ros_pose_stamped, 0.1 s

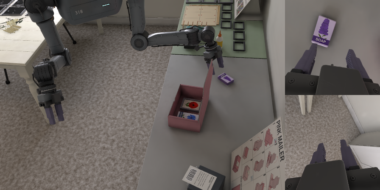R 472 -317 220, 57 -7 -82, 51 -76 42, 36. L 340 553 78, 31 14 -94, 38 -93 -2, 68. Base. Camera 1430 -184 1131, -70 19 -68, 35 93 -10
right_pose: {position: {x: 0.4724, y: -0.3167, z: 0.2200}, orientation: {x: 0.898, y: 0.322, z: 0.266, w: 0.136}}
right_gripper: {position: 0.0361}
left_pose: {position: {x: 0.3405, y: 0.5527, z: 0.0785}, orientation: {x: -0.967, y: -0.188, z: -0.166, w: 0.041}}
left_gripper: {position: 0.0680}
base: {forward: 0.0000, left: 0.0000, turn_left: 0.000}

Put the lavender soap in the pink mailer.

right_pose: {position: {x: 0.4720, y: -0.3166, z: 0.2195}, orientation: {x: 0.899, y: 0.322, z: 0.265, w: 0.136}}
left_pose: {position: {x: 0.3551, y: 0.5873, z: 0.0654}, orientation: {x: -0.975, y: -0.134, z: -0.174, w: 0.023}}
base: {forward: 0.0000, left: -0.0001, turn_left: 0.000}
